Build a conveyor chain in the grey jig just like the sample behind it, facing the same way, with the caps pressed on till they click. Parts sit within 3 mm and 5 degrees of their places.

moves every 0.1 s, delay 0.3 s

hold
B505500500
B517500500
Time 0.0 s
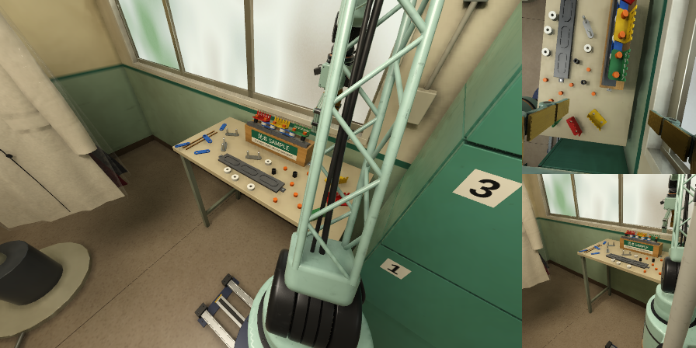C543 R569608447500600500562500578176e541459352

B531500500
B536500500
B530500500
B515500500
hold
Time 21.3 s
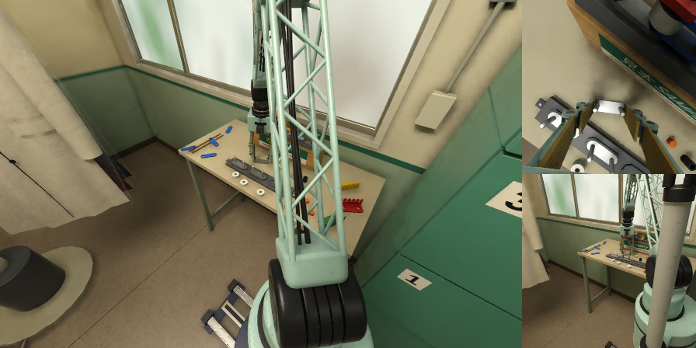C543 R501660457500600500599500484071e509481386

hold
R502487498499503500500
R505475493498506500500
R516470480497510501500
R527478467497512501500
R533487457496514501500
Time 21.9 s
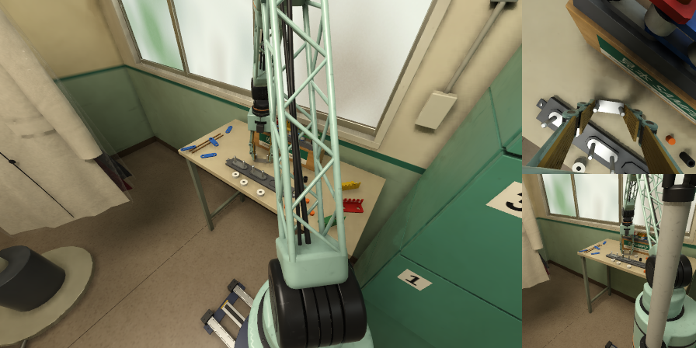C543 R502657456500600499598500481070e509480385

R532494451495515501500
R527500448494515501500
R520500445494514501500
R513502444494514501500
R508505446494513501500
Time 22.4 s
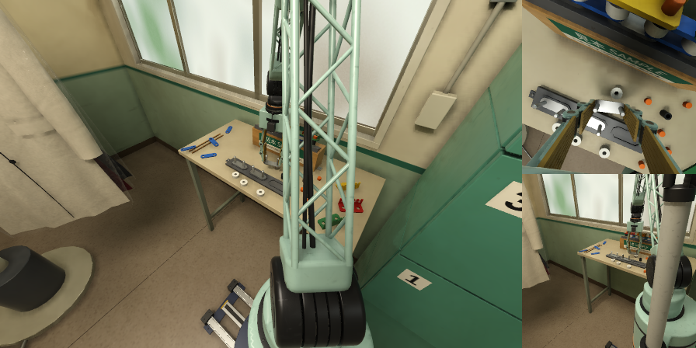C543 R515649437496600496591502459070e518469372

R505511460495510501500
R503513475496507501500
R501510490496504501500
R500504497
hold
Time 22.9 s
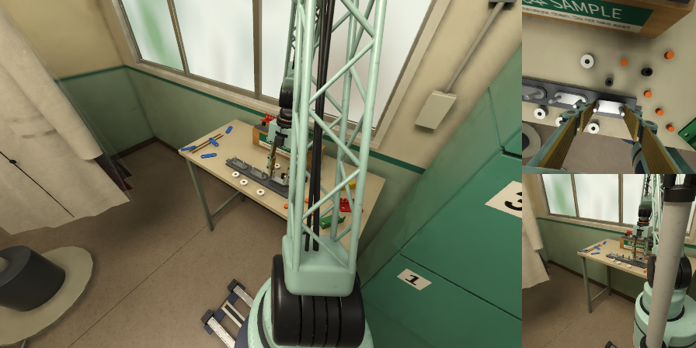C543 R520651413492599492580502441070e524464363

hold
R500504500501500499500
R500507500502499499500
R500507500503499498500
R500503500504500498500
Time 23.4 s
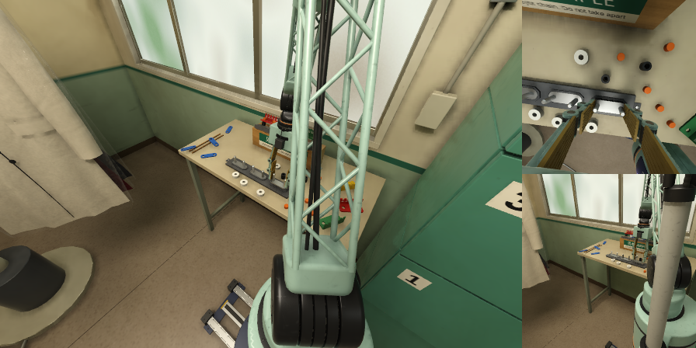C543 R520654410491599489578500438070e525465365

R500501499505500496500
R500501499506500495500
R499501499505500496500
R499501499503500497500
R500501499501500499500
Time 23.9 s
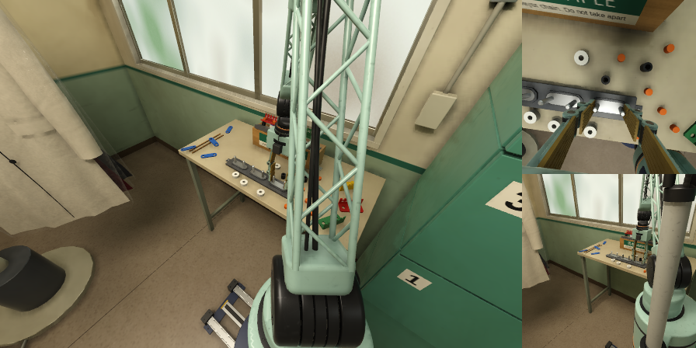C543 R520656410496600496579501438070e523465365

hold
hold
R500501500499500500514
R500501500500500500511
R500501500500500500500
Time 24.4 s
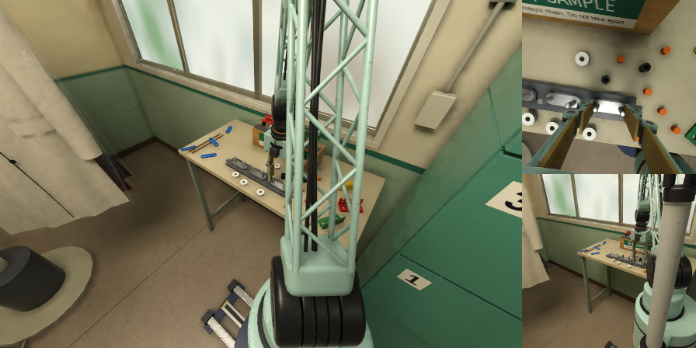C543 R519657410500600501579501438070e519463362

hold
hold
hold
hold
hold
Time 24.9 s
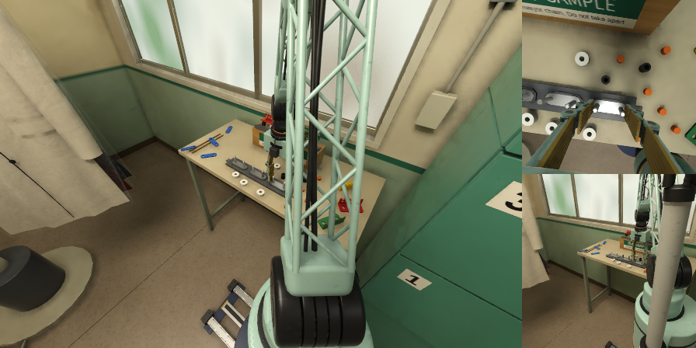C543 R520657410500600501578500438081e519463362

R500487500
R498474502500499500500
R489467510501494500500
R478472522501489499462
R468482532500485499500
R463491537500484500500
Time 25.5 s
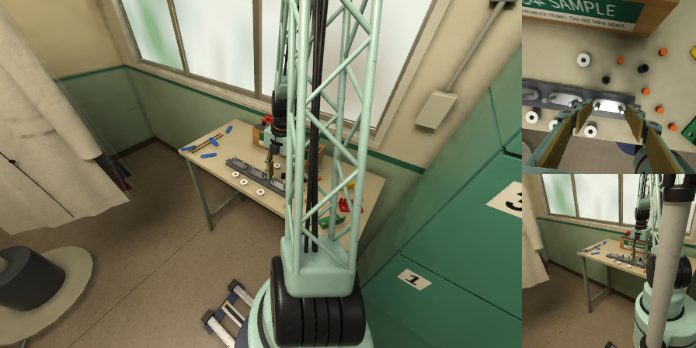C543 R519652410500600501579500438082e519461358

R460499541501484500500
R459500541503483501500
R459501541503483501500
R459501541503483502500
R458501541503483502500
